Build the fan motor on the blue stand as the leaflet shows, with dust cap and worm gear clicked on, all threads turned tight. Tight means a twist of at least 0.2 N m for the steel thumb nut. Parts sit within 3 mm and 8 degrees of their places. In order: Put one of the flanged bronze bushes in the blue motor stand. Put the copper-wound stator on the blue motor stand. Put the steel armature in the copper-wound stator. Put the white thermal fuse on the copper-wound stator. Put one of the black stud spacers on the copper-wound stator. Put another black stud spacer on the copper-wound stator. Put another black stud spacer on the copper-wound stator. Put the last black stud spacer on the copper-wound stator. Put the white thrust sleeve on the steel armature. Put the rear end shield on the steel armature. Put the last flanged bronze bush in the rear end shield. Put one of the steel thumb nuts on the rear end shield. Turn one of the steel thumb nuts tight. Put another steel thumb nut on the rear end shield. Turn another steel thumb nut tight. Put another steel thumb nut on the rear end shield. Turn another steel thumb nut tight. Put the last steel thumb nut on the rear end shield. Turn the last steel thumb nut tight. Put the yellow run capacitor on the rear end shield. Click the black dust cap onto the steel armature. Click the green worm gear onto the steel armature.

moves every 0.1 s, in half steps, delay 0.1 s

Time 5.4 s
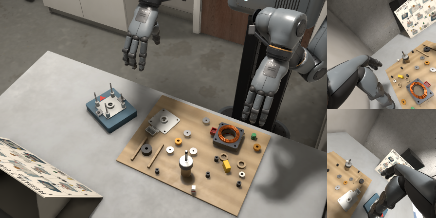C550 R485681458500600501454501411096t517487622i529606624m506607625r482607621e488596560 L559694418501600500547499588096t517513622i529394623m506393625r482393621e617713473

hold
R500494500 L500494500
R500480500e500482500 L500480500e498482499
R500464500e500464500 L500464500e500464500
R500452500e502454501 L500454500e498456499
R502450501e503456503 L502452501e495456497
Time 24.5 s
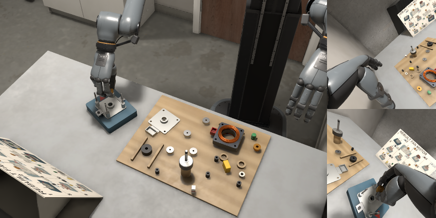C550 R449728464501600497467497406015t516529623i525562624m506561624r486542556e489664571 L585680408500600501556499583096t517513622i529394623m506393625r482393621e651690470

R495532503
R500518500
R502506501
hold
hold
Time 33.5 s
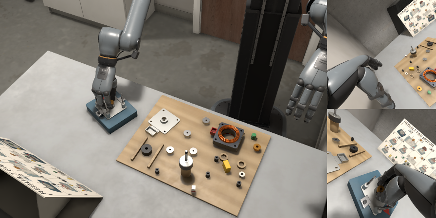C550 R448743465502600496465497406015t515529623i525562624m506561624r486542556e492671567 L585680408500600501556499583096t517513622i529394623m506393625r482393621e651690470

R496502507
R495502505t503511497
R493502502
R494502498
R494502498 L500500500
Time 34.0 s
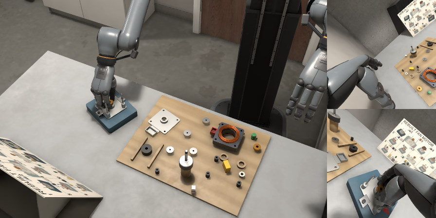C550 R448743465502600496465497406015t517530623i525562624m506560624r486542556e491670567 L585680408500600501556499583096t517513622i529394623m506393625r482393621e651690470

R497502497
R497502495 L500500500
R500502494
R502502499t499512497m500499500
R501500502
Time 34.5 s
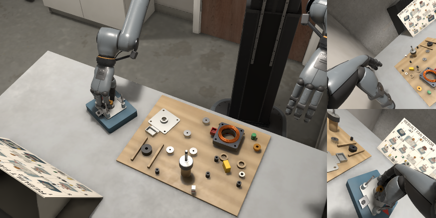C550 R447743465502600497465498406015t518529623i525562624m506559624r486542556e491671566 L585680409500600501556499583096t517513622i529394623m506393625r482393621e651690470

R501502502
hold
hold
R500502500
R499502498
hold
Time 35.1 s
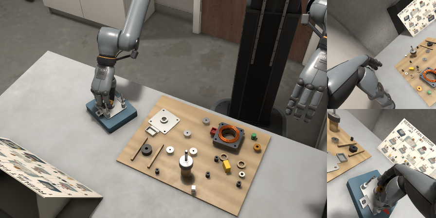C550 R448743465502600497465497406015t516529623i525562624m506560624r486542556e491671567 L585680408500600501556499583096t517513622i529394623m506393625r482393621e651690470

R501502496
hold
R502502499
R504502501t502512497
hold
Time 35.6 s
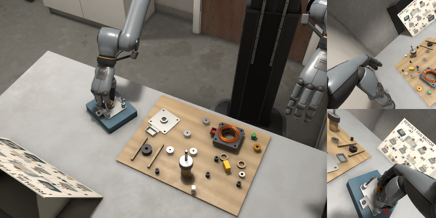C550 R448743465502600497465497406015t516529623i525561624m506560624r486542556e491671567 L585680408500600501556499583096t517513622i529394623m506393625r482393621e651690470

R501502502
R501502504
R499502504
R497502503
hold
